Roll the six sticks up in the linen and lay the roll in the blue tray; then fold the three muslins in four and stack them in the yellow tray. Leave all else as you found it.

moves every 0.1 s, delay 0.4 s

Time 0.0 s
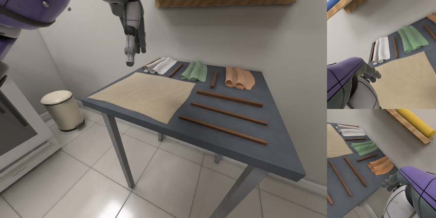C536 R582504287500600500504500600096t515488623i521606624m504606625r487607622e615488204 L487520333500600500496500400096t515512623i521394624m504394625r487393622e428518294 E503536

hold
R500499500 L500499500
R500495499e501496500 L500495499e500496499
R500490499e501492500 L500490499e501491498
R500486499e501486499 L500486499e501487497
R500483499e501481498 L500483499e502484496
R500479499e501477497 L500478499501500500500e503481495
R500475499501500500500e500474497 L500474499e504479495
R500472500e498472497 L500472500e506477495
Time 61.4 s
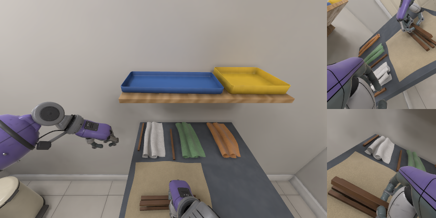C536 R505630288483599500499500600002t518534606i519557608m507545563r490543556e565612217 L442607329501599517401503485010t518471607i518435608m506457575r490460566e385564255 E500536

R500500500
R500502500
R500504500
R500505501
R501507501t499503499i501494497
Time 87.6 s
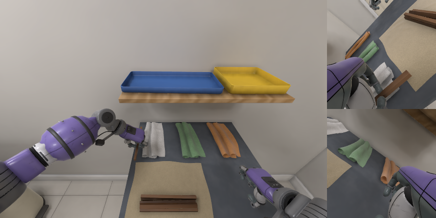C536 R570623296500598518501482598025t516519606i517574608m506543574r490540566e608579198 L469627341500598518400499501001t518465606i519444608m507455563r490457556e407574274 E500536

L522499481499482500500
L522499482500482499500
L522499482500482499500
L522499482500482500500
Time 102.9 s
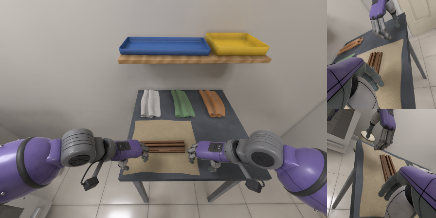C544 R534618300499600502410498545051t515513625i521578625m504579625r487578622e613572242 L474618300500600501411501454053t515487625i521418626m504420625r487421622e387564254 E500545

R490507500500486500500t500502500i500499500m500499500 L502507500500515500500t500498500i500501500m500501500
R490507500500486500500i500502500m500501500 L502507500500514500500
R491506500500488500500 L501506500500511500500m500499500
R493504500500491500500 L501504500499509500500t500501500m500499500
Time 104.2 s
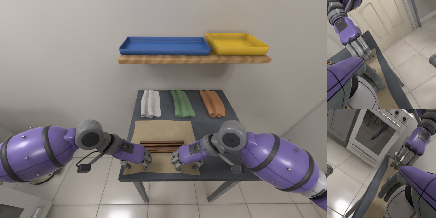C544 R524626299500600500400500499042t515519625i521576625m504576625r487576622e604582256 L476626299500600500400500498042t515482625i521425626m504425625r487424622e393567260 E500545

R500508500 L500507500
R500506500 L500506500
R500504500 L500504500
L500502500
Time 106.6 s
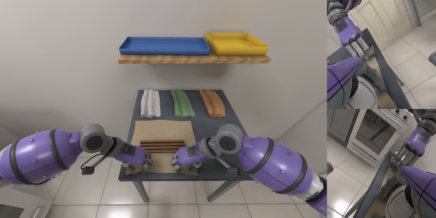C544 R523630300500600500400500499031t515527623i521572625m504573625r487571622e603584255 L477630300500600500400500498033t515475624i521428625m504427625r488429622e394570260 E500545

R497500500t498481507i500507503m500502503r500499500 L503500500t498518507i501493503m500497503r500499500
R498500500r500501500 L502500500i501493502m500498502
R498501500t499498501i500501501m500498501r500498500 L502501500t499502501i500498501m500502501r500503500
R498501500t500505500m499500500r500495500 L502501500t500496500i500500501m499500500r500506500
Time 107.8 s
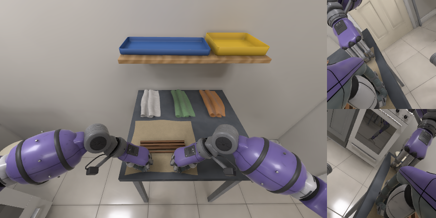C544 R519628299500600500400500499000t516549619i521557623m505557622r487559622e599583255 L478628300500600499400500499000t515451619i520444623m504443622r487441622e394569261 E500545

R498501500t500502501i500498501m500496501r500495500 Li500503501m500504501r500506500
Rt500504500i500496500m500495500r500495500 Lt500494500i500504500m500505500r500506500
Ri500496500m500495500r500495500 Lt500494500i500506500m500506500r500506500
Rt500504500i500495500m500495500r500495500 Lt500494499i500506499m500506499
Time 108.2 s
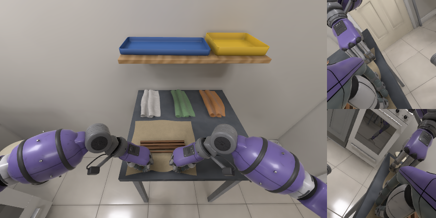C544 R519630300500600500400500499002t515541624i521557625m504559625r487555622e600585256 L480630300500600500400500498003t515461624i521444625m504442625r487445622e396571261 E500545

Rt501504500i500495500m500495500 Li500506499m500506500
Ri500494499m500494500 Lt501486496i499507498m500503499
Rt502511496i500492497m500496498 Lt503474490i498513494m501505496
Rt503525490i498484493m501492496 Lt505464483i497519491m501508495
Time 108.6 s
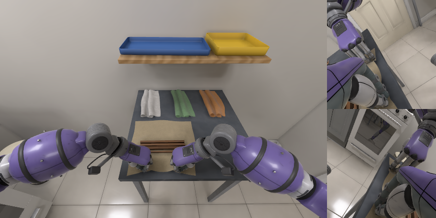C544 R519630300500600500400500499000t514543625i521553626m504553625r487549622e600585257 L481630300500600500400500498000t514458626i521447626m504448626r487452622e396571262 E500545

Rt505536483i497479490m501490494 L501502500500500500500t505466483
Ri499478490 Lm501509495
Rt506533484
hold
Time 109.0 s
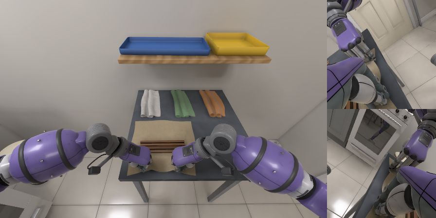C544 R519630300500600500400500499000t514544625i521551626m504548625r487547622e600585257 L481630300500600500400500498000t514454625i522449626m504451625r487453622e396571262 E500545

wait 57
R500499500 L499499499
R500497500t505527487i497480491m503492496 L499497499t505474487i497517492m502508496
R500494500 L500494500
R501492500t505528486 L500492501t505473486
R501493502t503520491i497488495m499496497r500503500 L499494502t504481491i499513494m500505496r500497500
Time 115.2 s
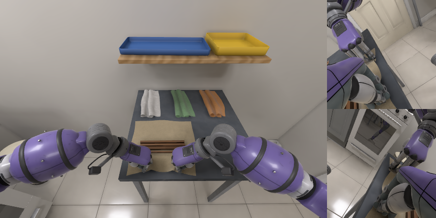C544 R519630300500600500400500499000t513549624i522551626m502547625r487547622e600585257 L481630300500600500400500498000t513451624i523450626m503451625r487453622e396572262 E500545

R501496504t501508497i498492497m498499499 L499497503t503495497i500508497m500503498
R502499505t500491500i499504500m499507500r500507500 L498499505t502509500i501497499m500494500r500494499
R502501505t500495500i499497499m499502500r500502500 L498500505t502506501i500502499m500499500r500497500
R502501505t500491500i500505500m500507500r500506500 L498500505t501510501i500496499m500494500r500493500
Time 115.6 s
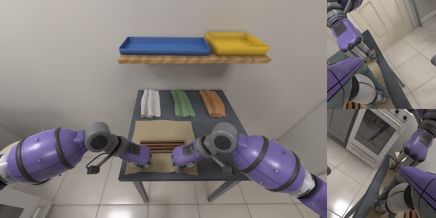C544 R517626299500600500400500499000t515548624i523551626m506547625r487547622e598582257 L479626300500600500400500499000t513451624i520447626m505450626r487453622e394568262 E500545

R502500505t500496500i499500499m500504500r500503500 L498500505t501506501i500499500m500498500r500496500
R502500505t500492500i500508500m500508500r500508500 L498500505t501509500i500493500m500493500r500492500
R502501505t500497500i500501499m500503500r500503500 L498501504t500503500i500498500m500498500r500497500
R502501505t500493500i500506499m500507500r500507500 L498501504t500507500i500493500m500494500r500493500
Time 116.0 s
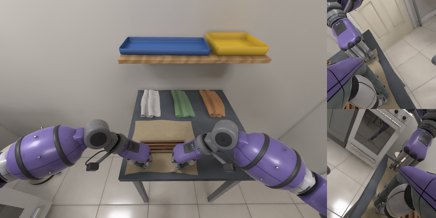C544 R518625301500600500400500499000t515544624i522554626m504551625r487552622e598582257 L478625301500600500400500499000t514456624i521446626m504446625r487448621e394568263 E500545

R502501505t500497500i500502499m500502500r500502500 L498501505t500502500i500498500m500498500r500498500
R501500504t500492500i500507500m500507500r500507500 L499500504t500507500i500493500m500493500r500493500
R501500503t500489500i500511500m500511500r500509500 L499500502t500511500i500490500m500489500r500490500
Rt500490500r500510500 Lt500510500r500490500
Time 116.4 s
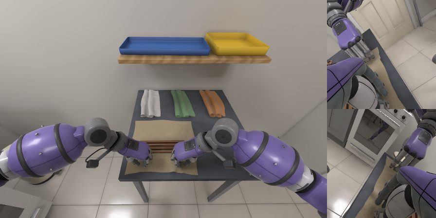C544 R519625303500600500400500499006t515537624i521558626m504557625r487558622e598582258 L478625303500600500400500499008t515464624i521442625m504442625r487442621e394568263 E500545

Ri500506500 Li500494500
Lr500498500
hold
L500501500
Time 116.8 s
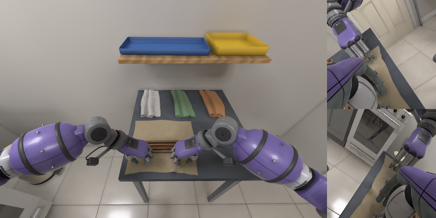C544 R519625305500600500400500499023t515528624i521566625m504566625r487566622e598582259 L477625305500600500400500499024t515472624i521434625m504434625r487433621e394568264 E500545

R500502500 L500502500
R500504500 L500504500e500498502
R500507500 L500506500
R500507500 L500507501
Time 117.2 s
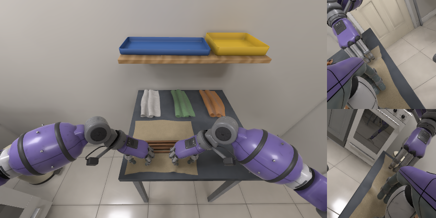C544 R519625305500600500400500499034t515522624i521571625m504572625r487572622e598582259 L477625305500600500400500499035t515478624i521428625m504428625r487428621e394568264 E500545

R500505499 L500505499
R500502498 L500502498
R500501495 L500501495
R500501492 L500501492
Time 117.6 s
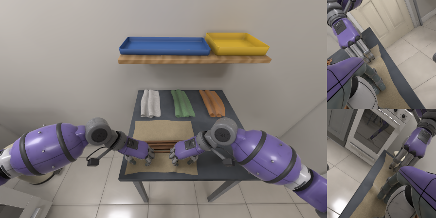C544 R519627305500600500400500499034t515522624i521571625m504572625r487572622e597582259 L477627305500600500400500499035t515478624i521428625m504428625r487428621e394567264 E500545

R500501490 L500501490
R500501489t501499501 L500501489t501500500
R500501489i500501501 L500501488
R500501489 L500501489
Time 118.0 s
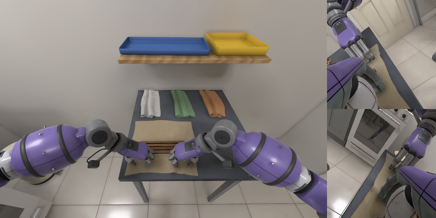C544 R519628304500600500400500499034t514522624i521571625m504572625r487572622e597582258 L477628304500600500400500499035t515478624i521428625m504428625r487428621e394568264 E500545

R501501489t502500500 L500501489
R501501489 L500501489
R500502489i500499500 L500501489
R500502489 L500501490
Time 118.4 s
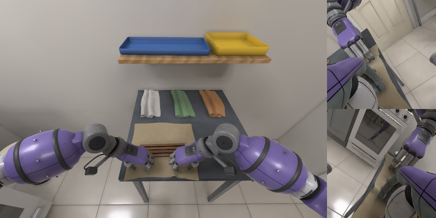C544 R521630300500600500400500499036t514521625i521572626m504572625r487572622e601585256 L479630299500600500400500498035t515478624i521428625m504428625r487428621e395570261 E500545

R500501491 L500501491
R501501493i500500499 L500501493
hold
hold
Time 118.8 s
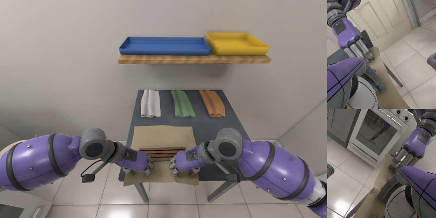C544 R521630295500600500400500499035t515522625i521571626m504572625r487572622e603584253 L479630295500600500400500498035t515478624i521428625m504428625r487428621e393570259 E500545

R500501500
Ri500501501
hold
Rt500499500
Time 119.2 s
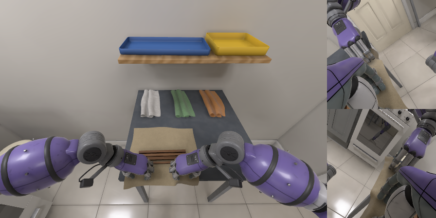C544 R521630293500600500400500499035t515522624i521571625m504572625r487572622e604584252 L479630292500600500400500498035t515478624i521428625m504428625r487428621e393569257 E500545

hold
hold
hold
Lt501500501
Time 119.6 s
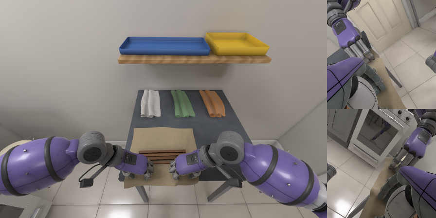C544 R521630293500600500400500499035t516522624i521572626m504572625r487572622e604584252 L479630292500600500400500498035t515478624i521428625m504428625r487428621e393569257 E500545

hold
R500499499t499500500 L500499499
R500495499i500501500 L499495499
R501491498500501501500 L499491498501499499500
R501488496501503503500r500501500 L499488496501497497500t500500499
R502491493502507505500 L499491494502492495500
R503494492503511508500m500501501 L497494492503488492500t499500499
R504497491504514509500 L496497490504487491500t499501500i500499500m500499500r500499500
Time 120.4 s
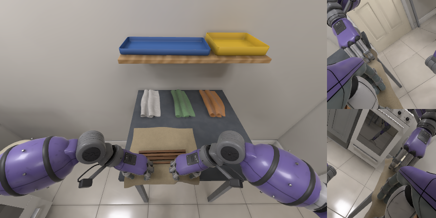C544 R519627292500600500400500500036t515521624i521572626m504572625r487572622e602581251 L477627292500600500400500499035t516478625i521428625m504428625r487428621e390567258 E500545

R505498490505515510500t500499500m500501500 L496498490505486490500
R504499489504515510500 L497499490505485490500t500501500
R504499490504514510500 L497499490504486490500t500501500
R504499490504514510500i500501500r500501500 L497499490504486490500
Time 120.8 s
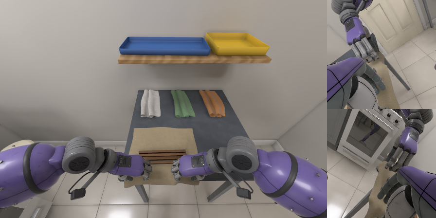C544 R520623290493600503401493509036t515521624i521572626m504572625r487573622e606579246 L477623290507600503401507489035t516478624i521428625m504428625r487427621e386564252 E500545

R504499490504514510500m500501500 L497499489504485490500t500501500i500499500m500499500r500499500
R504498490505514510500 L497499489504486490500
R503499490505514510500 L497499490505486490500
R503499489504515510500t501499500 L498499489505486490500e505511454
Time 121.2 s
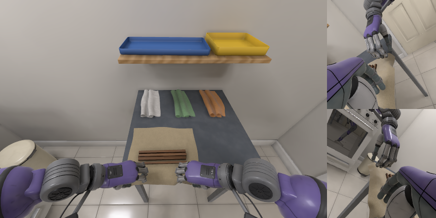C544 R523625287481597511407478528037t514521624i521572626m504573625r487573622e615576233 L477625286519597512407522469037t515479624i521427625m504427625r487427621e383562240 E500545

R503499490504515510500 L498499489504486490500e511515448
R503500493503510507500t500499500 L497500492503489493500e513514455
R502501497 Le510510470
Le508508484
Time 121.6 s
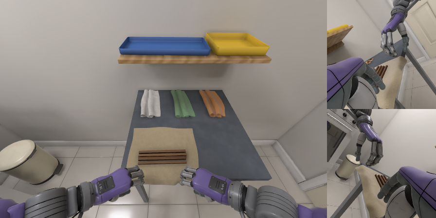C544 R523621282469592524421461547038t515521624i521573626m504574625r487574622e615571218 L475621282531592525422539452039t515480624i521426625m504426625r487426621e380560227 E500545

Le507507488
Le507507489
R500500499 Le508507488
Le509508487
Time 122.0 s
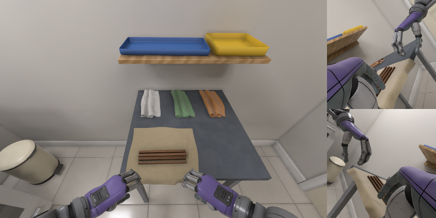C544 R525624280464588531430453554039t515520624i521573626m504574625r487574622e614574206 L476623280535588532432547444039t515480624i521426625m504426625r487426621e386568210 E500545

Le511509485
Le513511483
Le514511483
R500500500500501500500e494505492
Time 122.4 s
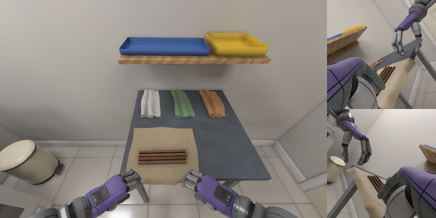C544 R525624280464588531430453554039t515520624i521573626m504574625r487574622e614574206 L476624279535588532432547444039t515480624i521426625m504426625r487426621e389571205 E500545

Re488509486
Re485511482
Re483512482
R500500500e479514480
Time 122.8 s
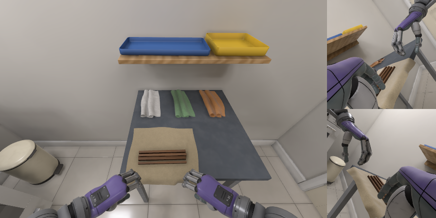C544 R525624280464588531430453554039t515520624i521573626m504574625r487574622e614574206 L476624279535588532432547444039t515480624i521426625m504426625r487426621e394575198 E500545

R500500499501502501500i500501500r500501500e478511478 L500500499501498499500t500501500
R501500495503507505500e482501474 L499500495503492495500
R502501493505512507500e488493474 L498502493505488493500
R502504494508514507500e492492479 L499504493508486493500
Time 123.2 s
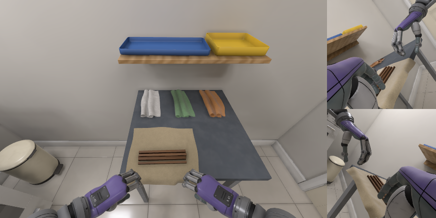C544 R525624280465588531430453554039t515520624i521573626m504574625r487574622e608578199 L476624279535588532432547444039t515480624i521426625m504426625r487426621e395575197 E500545

R500507496510514506500 L500506496510486494500
R500508498510514504500 L500508497510486496500
R500508498510514504500 L501509498510486496500
R499509498511514504500 L501509498511486496500
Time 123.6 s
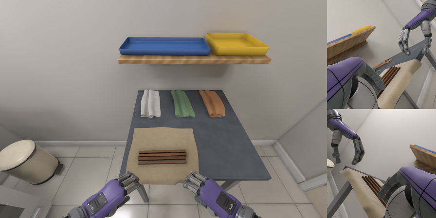C544 R526624279463585537439447558040t515520624i521574626m504574625r487575622e601579189 L476624278536585539440553440039t515481624i521426625m504426625r487426621e398575191 E500545

R499509498511514504500 L501509498511487496500
R499508499511514505500 L501509498511487496500
R499508498511513505500 L501509498511486496500e522513495
R499508498511513504500 L502508499511486495500
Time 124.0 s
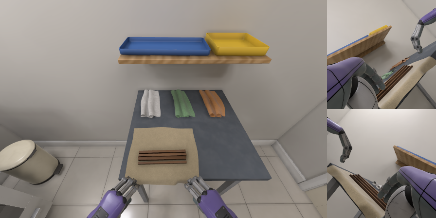C544 R524624278467574559458433561040t515520624i521574626m504574625r487575622e596576185 L474624278532574560459567438040t515481624i521426625m504426625r487426621e405575182 E500545

R499509499511514504500 L501508499510486495500
R498509499511514505500 L501509499510486496500
R498509499510514505500 L502509499511486496500
R498509499510514504500 L502509499511487496500
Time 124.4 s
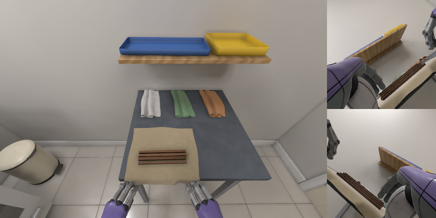C544 R526630278476561575474421556040t515520624i521574626m504574625r487575622e593583184 L476630277522561576475579444040t515481624i521426625m504426625r487426621e417582178 E500545

R498508500509513504500 L502508499510488496500
R498506500508510503500 L501507500508490497500e521513507
R499504500505507502500 L501504500505493498500e512509507
R500503500 L501502500e504504504
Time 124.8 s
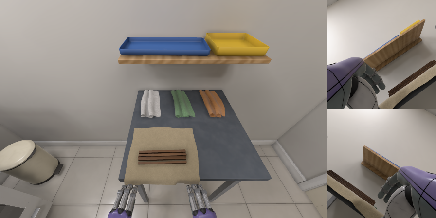C544 R526632278487549586488413547040t515520624i521574626m504574625r487575622e582590183 L475632277510549587490587452040t515481624i521426625m504426625r487426621e428588177 E500545

hold
R500500500500500500500
hold
R501500500t500499500i500501500m500502500r500501500 L499500501t500501500i500498500m500498500r500498500
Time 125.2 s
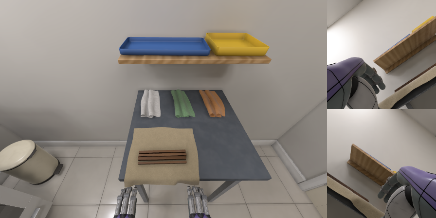C544 R526635278499538593500407538040t515520624i521574626m504574625r487575622e572595184 L476635277499537593500593463040t515481624i521426625m504426625r487426621e437594180 E500545

R502501501 L498501502
R503502503t500496500i500503500m500504500r500503500 L497502503t500503500i500496500m500496500r500496500
R504503505 L497503504
R505503506t500496500i500503500m500503500r500503500 L496503505t500504500i500497500m500497500r500497500
R505503506t500497500i500503500m500503500r500503500 L496504506t500504500i500497500m500497500r500497500
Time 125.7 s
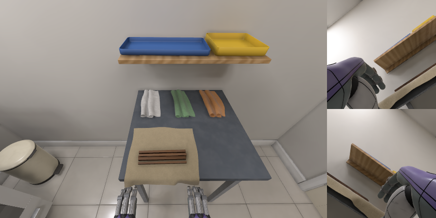C544 R526635278499538593500407538041t515519624i521575626m504575625r487575622e571595185 L476635277499538593500593462041t515481624i521425625m504425625r487425621e437594180 E500545

R505503506t500497500i500504500m500503500r500504500 L496504506t500504500i500497500m500497500r500497500
R504503508t500497500 L496503508r500497500
R503503510 L497502510
R502501514m500501500 L498501514i500499500m500499500
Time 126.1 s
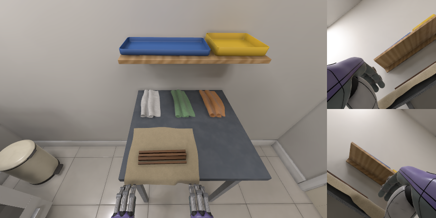C544 R528636280499538593500407538048t515515624i521578626m504579625r487579622e571596186 L474636279499538593500593462048t515485624i521421625m504421625r487421621e436595182 E500545

R501500516 L499500516
R500500518 L500500518
R499500517t500501500m500499500 L500500517m500501500r500501500
R500499514 L500499514
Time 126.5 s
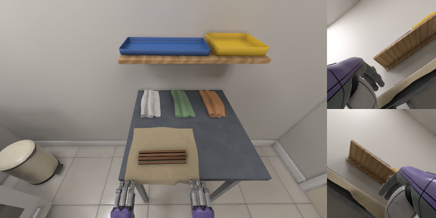C544 R529637284499538593500407538054t515512624i521581626m504581625r487582622e572597188 L473637283499538593500593462054t515488624i521419625m504419625r487418621e436596184 E500545

R500498509i500499500m500499500r500498500 L500498509t500499500i500501500m500501500r500503500
R500496503t501507500i500496500m500498500 L500496503t501493500i500504500m500501500r500502500
R500496498t500504500m500496500r500496500 L500496498t500496500m500504500r500503500
R500496494t501507499i500496499m500497499 L500496495t501493500i500504500m500503500r500503500
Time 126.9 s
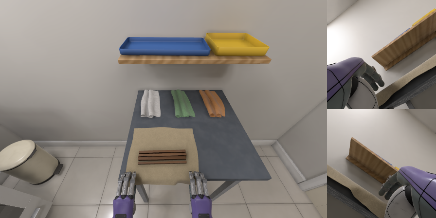C544 R529637291499538593500407538054t515512624i521581626m504581625r487582622e571599191 L473637290499538593500593462054t515488624i521418625m504419625r487418621e437599187 E500545

R500497494t499500500i500498500m500499500r500499500 L500496494t500501500i500501500m500501500r500501500
R500497495t500501500i500498500m500499500r500495500 L500497494t500499500i500501500m500501500r500503500
R500498496t500509499i500494500m500497500r500494500 L500498495t500491498i500506499m500504499r500505500
R500498496t500503500i500496500m500497500r500497500 L500498497t500497500i500504500m500504500r500503500
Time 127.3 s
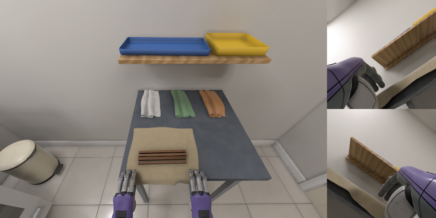C544 R529636292499538593500407538046t515517624i521578626m504578625r487579622e571600192 L473636291499538593500593462047t515483624i521422625m504421625r487421621e437599188 E500545

R500498497t500503500i500495500m500496500r500496500 L500498497t500497500i500504500m500505500r500505500
R500498497t500501500m500496500 L500498497t500499501i500503501m500504501r500504500
R500498497t500503500i500497500m500496500r500496500 L500498497i500504500m500505500r500505500
R500498497m500496500 L500498498t500497500m500501500r500505500
